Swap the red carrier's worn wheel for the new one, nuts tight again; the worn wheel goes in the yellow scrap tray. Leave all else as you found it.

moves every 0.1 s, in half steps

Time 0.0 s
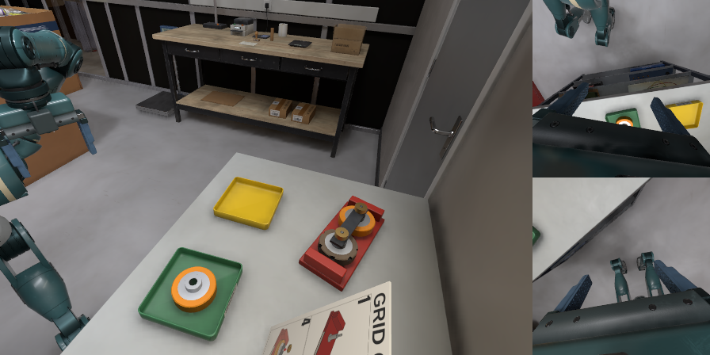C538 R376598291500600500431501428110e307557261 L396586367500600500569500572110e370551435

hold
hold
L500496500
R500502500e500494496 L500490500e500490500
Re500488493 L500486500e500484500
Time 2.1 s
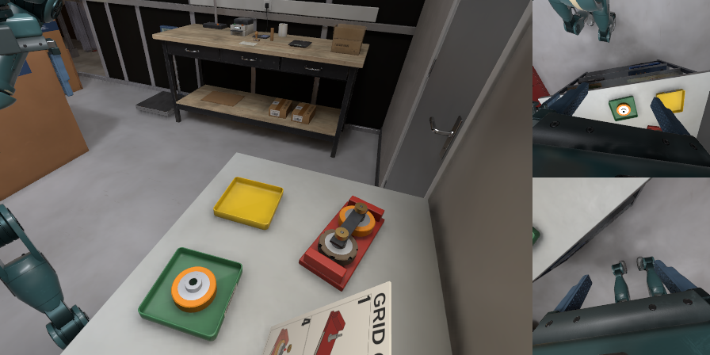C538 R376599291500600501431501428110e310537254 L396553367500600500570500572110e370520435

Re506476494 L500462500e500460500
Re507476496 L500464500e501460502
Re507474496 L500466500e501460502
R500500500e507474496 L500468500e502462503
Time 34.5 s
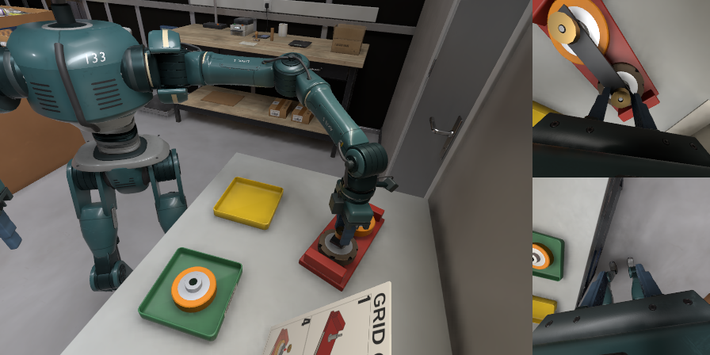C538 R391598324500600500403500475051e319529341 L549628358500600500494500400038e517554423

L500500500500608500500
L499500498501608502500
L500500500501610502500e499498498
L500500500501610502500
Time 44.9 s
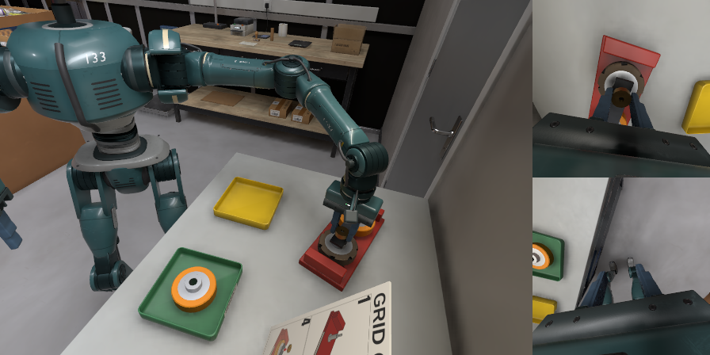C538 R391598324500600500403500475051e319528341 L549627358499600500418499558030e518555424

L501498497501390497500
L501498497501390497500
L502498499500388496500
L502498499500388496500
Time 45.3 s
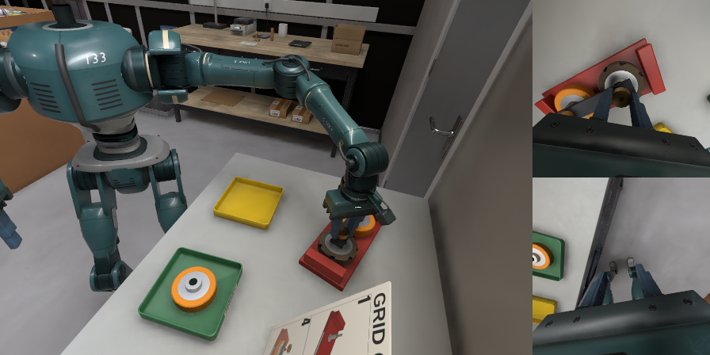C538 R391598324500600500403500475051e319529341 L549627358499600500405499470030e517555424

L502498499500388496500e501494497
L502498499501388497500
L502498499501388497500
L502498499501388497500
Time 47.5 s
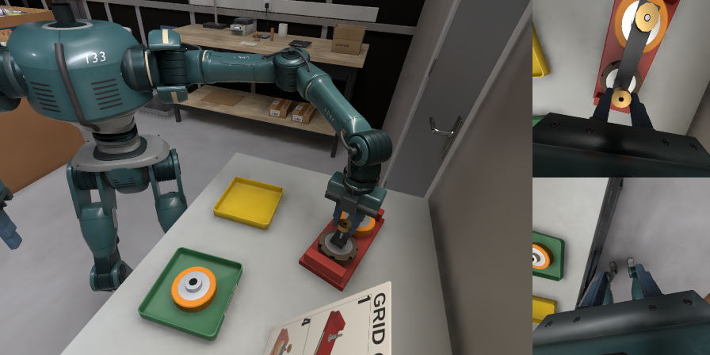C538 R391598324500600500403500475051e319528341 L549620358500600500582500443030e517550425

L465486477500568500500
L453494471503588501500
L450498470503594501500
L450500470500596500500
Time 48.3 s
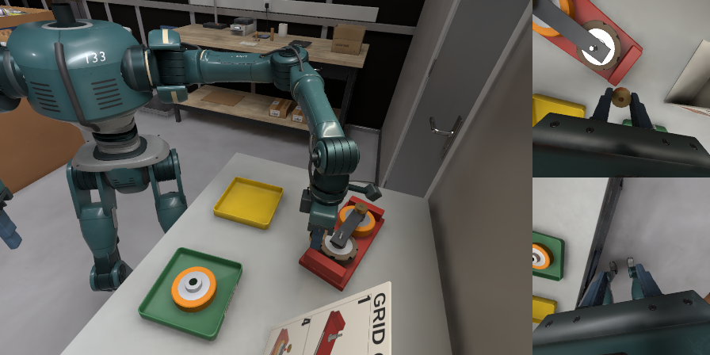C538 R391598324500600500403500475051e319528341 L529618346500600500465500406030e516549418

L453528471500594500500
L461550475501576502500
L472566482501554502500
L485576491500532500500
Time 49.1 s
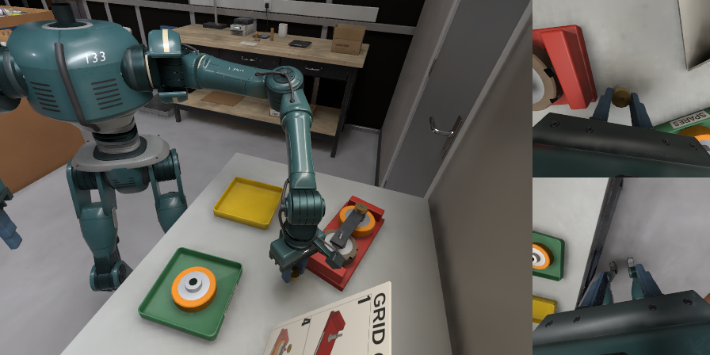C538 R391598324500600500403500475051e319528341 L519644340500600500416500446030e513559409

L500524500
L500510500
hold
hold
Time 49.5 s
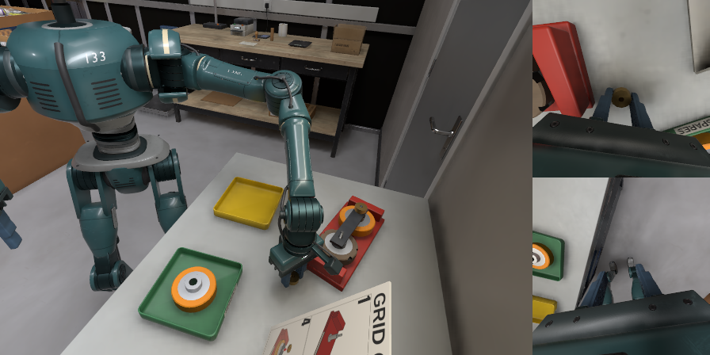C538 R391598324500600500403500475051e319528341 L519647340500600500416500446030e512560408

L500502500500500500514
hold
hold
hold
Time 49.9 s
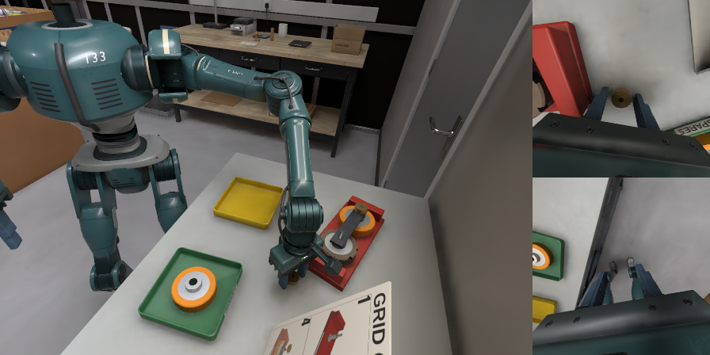C538 R391598324500600500403500475051e319528341 L519647340500600500416500446044e512560408

L500488500
L500470500
Re500500500 L502446499500502500500e505472511
L505426504500506500500e507462519
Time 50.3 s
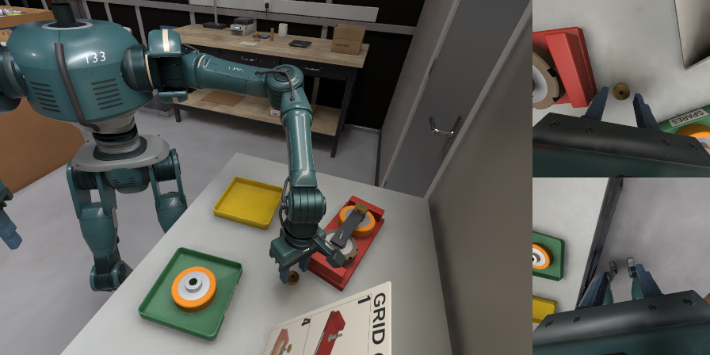C538 R391598324500600500403500475051e319528341 L520639340500600500415500447044e513557409

L512412511500520500500
L524406523500538500500
L537416533501558502500
L552436545503578501500
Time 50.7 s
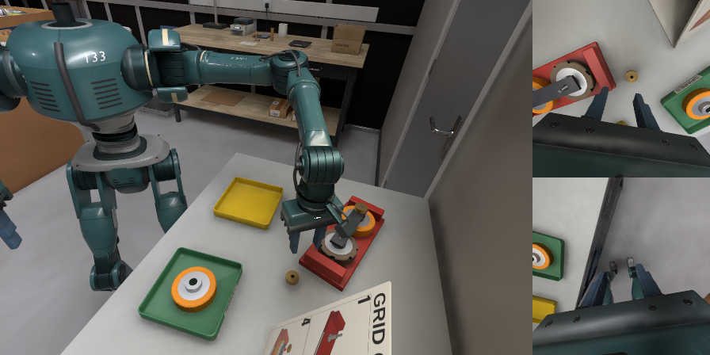C538 R391598324500600500403500475051e319528341 L524622345500600499404500471044e516550418

L561460551503592501500
L563482555503598501500
L563494555501598502500
L563500555501598502500
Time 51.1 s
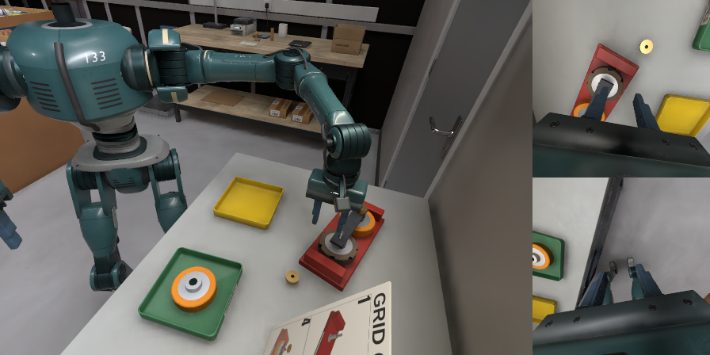C538 R391598324500600500403500475051e319528341 L539616357500600500412500547044e518551428

L563502555501600502500
L563500555501600502500
L563500555500598500500
L563500555500598500500e502502522
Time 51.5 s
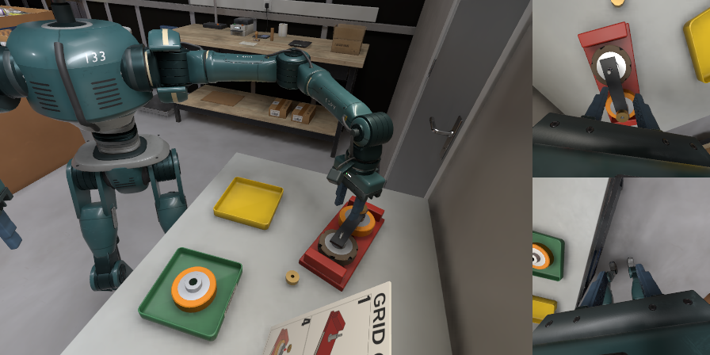C538 R391598324500600500403500475051e319528341 L553616369500600500466500594044e519553435

L563502555501598502500e501500516
L562500553501598502500e500502512
L553508547500586500500e501504509
L537520533500562500500
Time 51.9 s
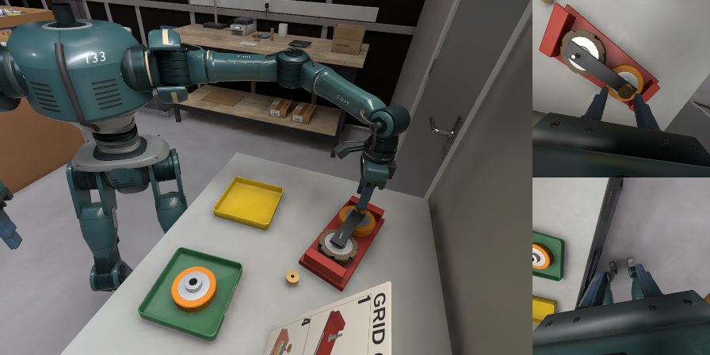C538 R391598324500600500403500475051e319528341 L564617379499600500525500597044e519554438

L522520519502536499500
L509512506
hold
hold
hold
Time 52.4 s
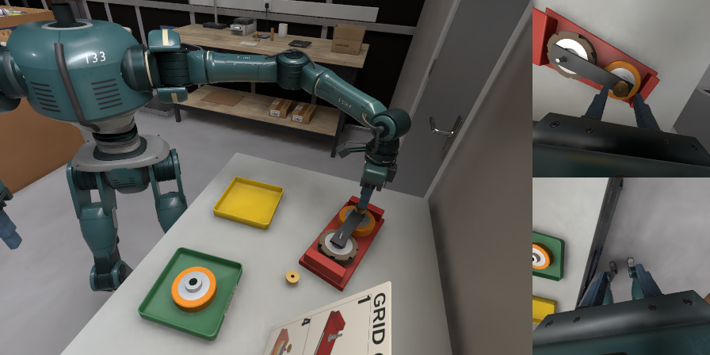C538 R391598324500600500403500475051e319528341 L567620381500600501540500592044e519554438

hold
L502518499
L502536499
L501542497498502501500
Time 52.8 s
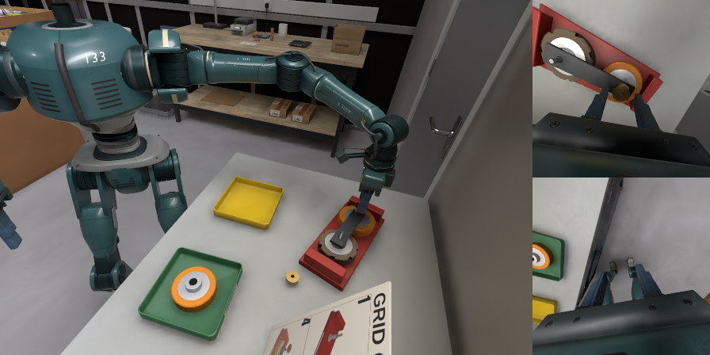C538 R391598324500600500403500475051e319528341 L567624381500600501539499592044e519555437

L499534498
L500520500
hold
L500500500
hold
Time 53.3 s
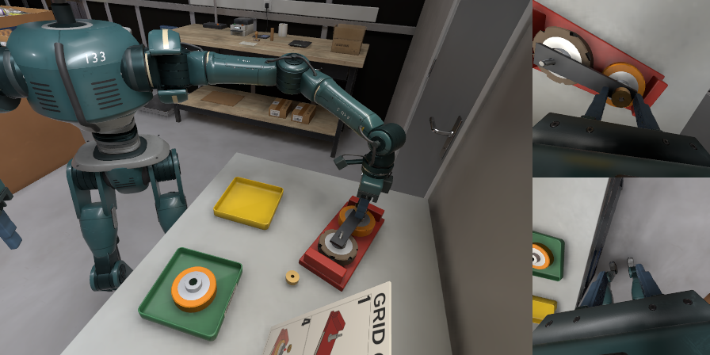C538 R391598324500600500403500475051e319528341 L567628381499600500540500592044e519556436

L500500500500500500460
L500500500500500500460
L500500500500500500461
hold
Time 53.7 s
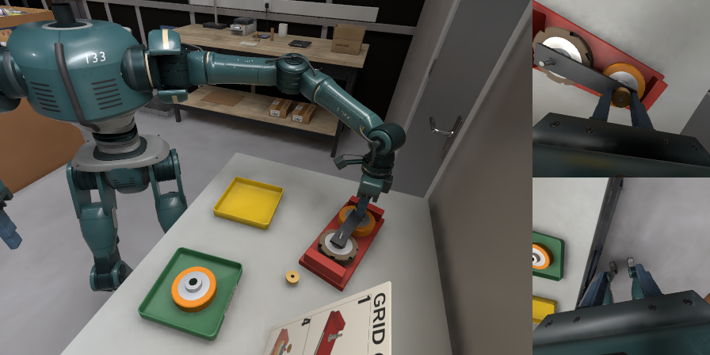C538 R391598324500600500403500475051e319528341 L567628381500600500540500592031e519556436

L500500500500492500500
L500500500502454499500
L500500500501414497500
L500500500501396497500
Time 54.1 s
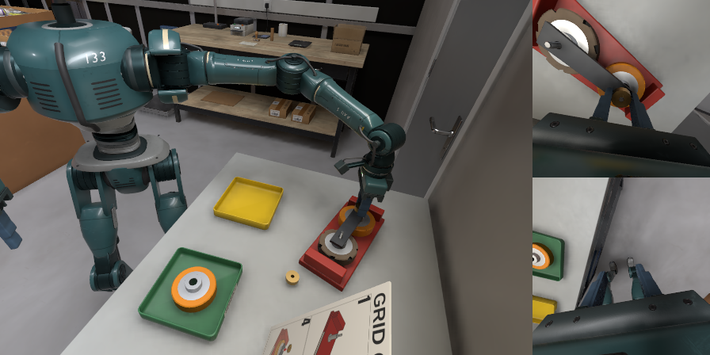C538 R391598324500600500403500475051e319528341 L567628381500600500509500600030e519557436

L500500500502392499500
L500500500500392500500
Re500500500 L499500498501392497500e501492497
L499500498501390497500
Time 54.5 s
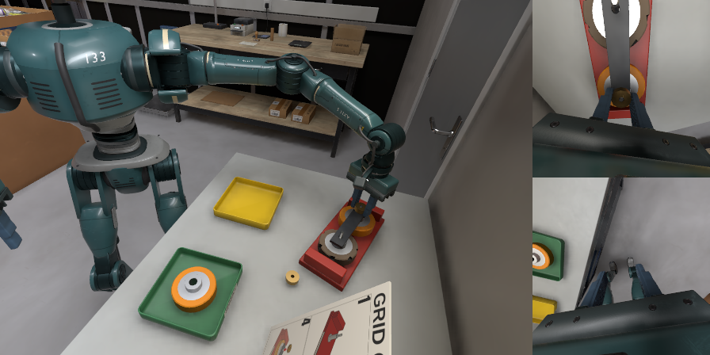C538 R391598324500600500403500475051e319528341 L567628381500600500443500582030e519556436

L499500498500390500500
L499500498499392498500
L501500497499392498500
L501500497499390498500
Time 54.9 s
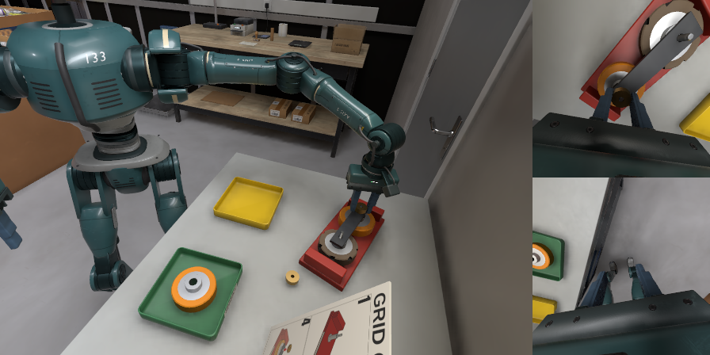C538 R391598324500600500403500475051e319528341 L567628381500600500400500505030e519556436

L502498499499390498500
L502498499501392497500
L502498499501392497500e499494498
L502498499501390497500
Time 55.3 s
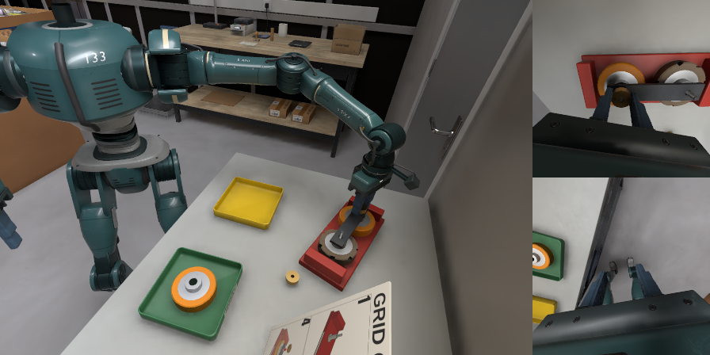C538 R391598324500600500403500475051e319528341 L567628381499600500427499432030e519556436

L502498499501390497500
L502498499501390497500
L502498499502392496500
L502498499502392496500
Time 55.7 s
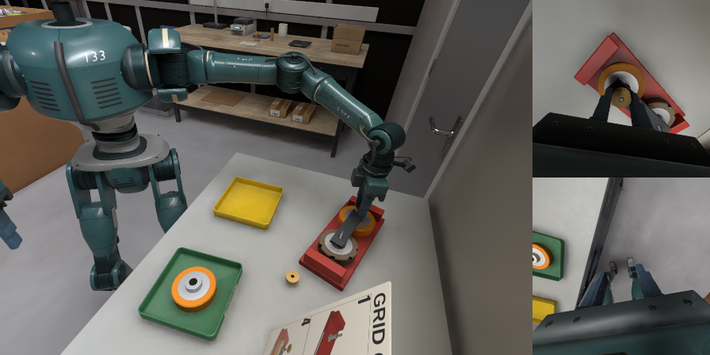C538 R391598324500600500403500475051e319528341 L567628381499600499499499400030e519556436

Re501500502 L502498499502390499500e500492496
L502498499502390499500
L502498499502392499500
L502498499502392499500
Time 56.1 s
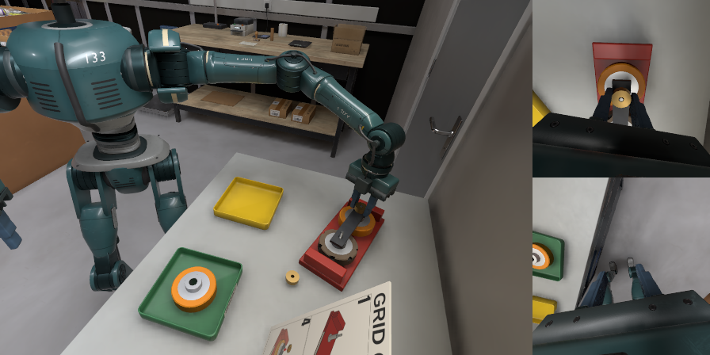C538 R391598324500600500403500475051e319528341 L567628381500600500571500430030e519555435

L502498499502390499500
L500498500501390497500
L500498500501398497500
L500498500500436500500
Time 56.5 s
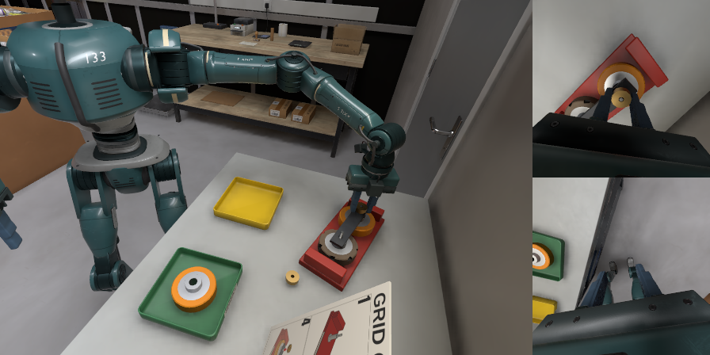C538 R391598324500600500403500475051e319528341 L567628381500600500600500501030e519555436

L500498500500476500500
hold
hold
hold
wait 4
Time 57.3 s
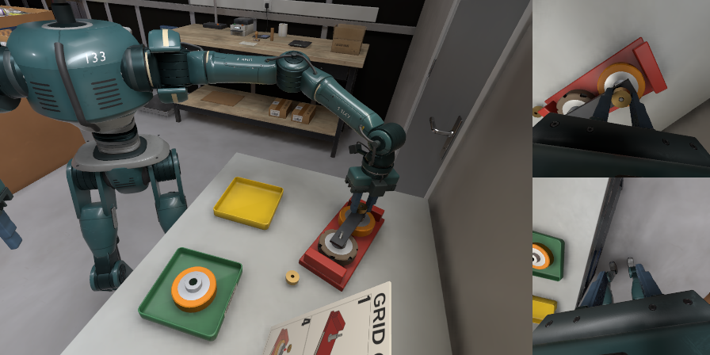C538 R391598324500600500403500475051e319528341 L567628381499600500599501512030e519555435

L500498500500500500510
L500498500500500500508
L500498500
hold
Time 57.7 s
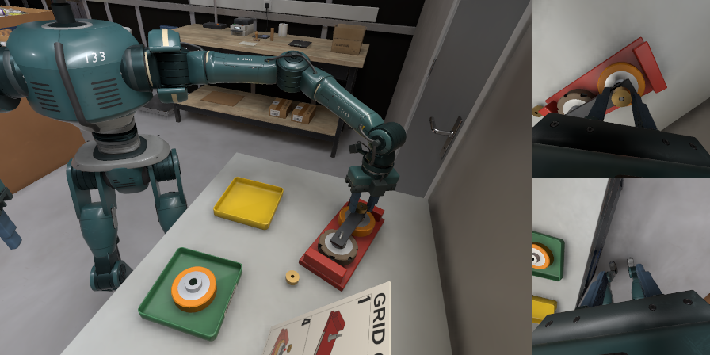C538 R391598324500600500403500475051e319528341 L567628381499600500599501512038e519555435

L500500500500524500500
L500500500500568500500
L498500501500598500500
L500500500500608500500
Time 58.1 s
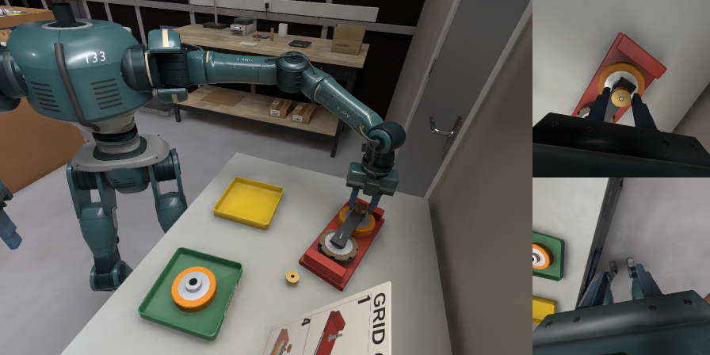C538 R391598324500600500403500475051e319528341 L567628381500600500592500461038e519555436

L500500500500608500500
L500502500501608502500
L500500500501610502500
L500500500500610500500
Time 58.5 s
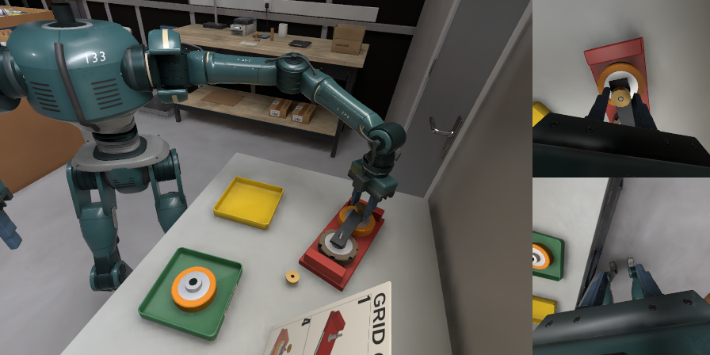C538 R391598324500600500403500475051e319528341 L567628381500600500544500410038e519556436

L500500500500608500500
L500500500501608502500e499496498
Re502504499 L500500500501608502500
L500500500498610501500e498498501
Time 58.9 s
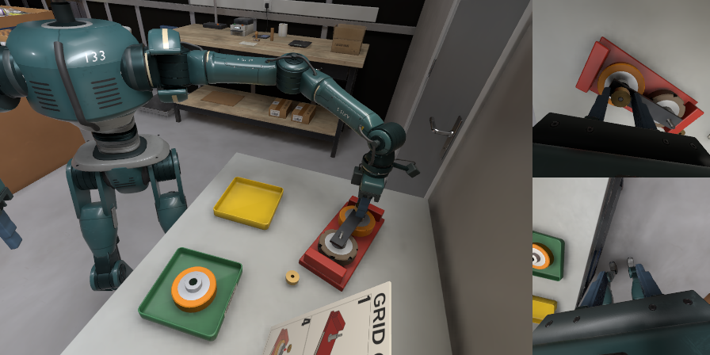C538 R391598324500600500403500475051e319528341 L567628381500600500466500406038e519556436

L500500500498610501500
L500498500500608500500
L500502500501608502500
L500500500501608502500
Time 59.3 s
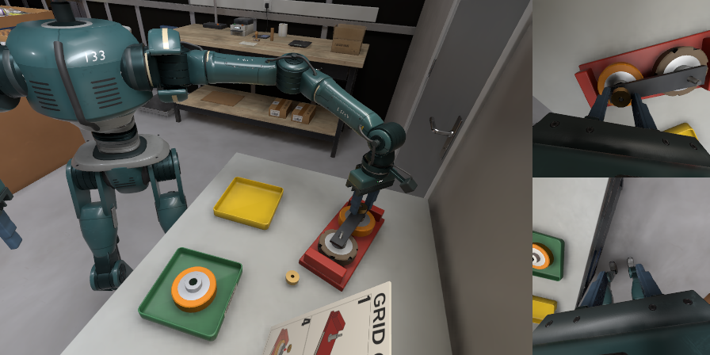C538 R391598324500600500403500475051e319528341 L567628381500600500405500469038e519556436

L500500500500608500500
L500500500500610500500
L500500500501610502500
L500500500501608502500
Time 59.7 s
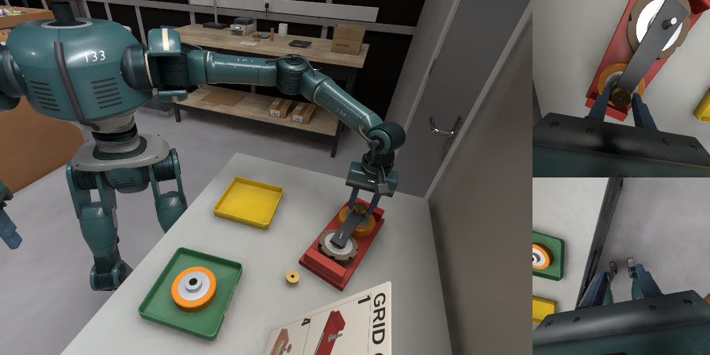C538 R391598324500600500403500475051e319528341 L567628381500600500412500547038e519557436

Re501500502 L500500500499608503500e500494500
L500500500499608503500
L502498499500608500500
L500502500500610500500
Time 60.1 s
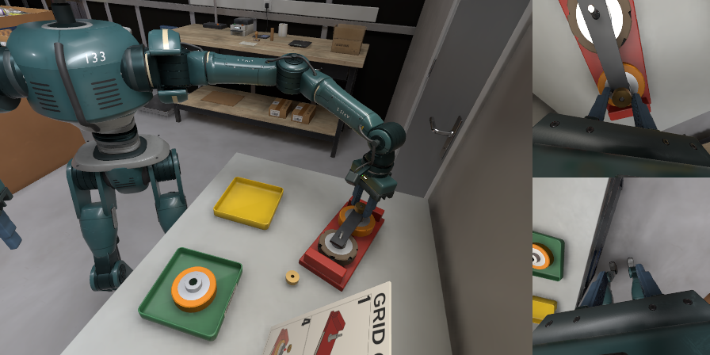C538 R391598324500600500403500475051e319528341 L567628381500600500463500593038e519557436

L498502501501610502500
L501500502501608502500
L500498500500584500500
L500500500500542500500
